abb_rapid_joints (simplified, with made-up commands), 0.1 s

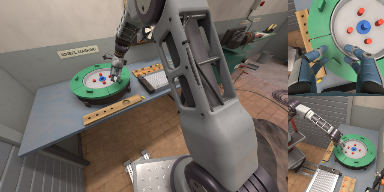R joints -21 40 82 27 57 -4, 879 321 164, -7 38 -92, 98 18 0, 44, tips 18 -30 146, 18 30 147, -18 30 147, -18 -30 147. Torso joints 379. Base. Camera 303 181 551, 69 -8 -72, -11 -99 0
MoveAbsJ [-20.6,39.9,81.6,26.6,57.3,-3.7], v10, fine, tool0;
g_MoveTo 43.9;
Set_thumb [18.4,-29.8,146.4];
Set_index [18.4,30.0,146.8];
Set_middle [-18.4,29.9,146.7];
Set_ring [-18.4,-29.9,146.7];
Set_torso [379.1];
Set_base [0.0,0.0,0.0];

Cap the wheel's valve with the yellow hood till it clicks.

MoveAbsJ [-14.1,37.9,87.9,32.6,60.7,-20.8], v400, fine, tool0;
g_MoveTo 43.5;
Set_thumb [18.4,-29.1,146.8];
Set_index [18.4,30.2,146.7];
Set_middle [-18.4,30.0,146.7];
Set_ring [-18.4,-30.0,146.6];
Set_base [0.1,0.0,0.0];
